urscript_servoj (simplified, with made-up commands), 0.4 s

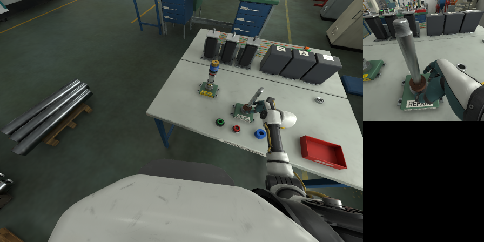R joints 12 28 84 37 -45 43, 564 -377 78, 37 53 -77, 82 -57 0, 43, tips 15 7 124, 15 86 125, 6 44 74, -10 40 66, -21 39 59. Torso joints 462. Base. Camera 58 3 698, 50 6 -86, 11 -99 0
servoj([0.2018, 0.4868, 1.4663, 0.6387, -0.7796, 0.7434])
rq_move(141)
set_thumb([0.015, 0.007, 0.124])
set_index([0.015, 0.086, 0.125])
set_middle([0.006, 0.044, 0.074])
set_ring([-0.010, 0.040, 0.066])
set_little([-0.021, 0.039, 0.059])
set_torso([0.462])
set_base([0.000, 0.000, 0.0000])

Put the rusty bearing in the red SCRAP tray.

servoj([0.2270, 0.4444, 1.4495, 0.5934, -0.7884, 0.7446])
rq_move(142)
set_thumb([0.015, 0.008, 0.124])
set_base([0.000, 0.000, 0.0004])
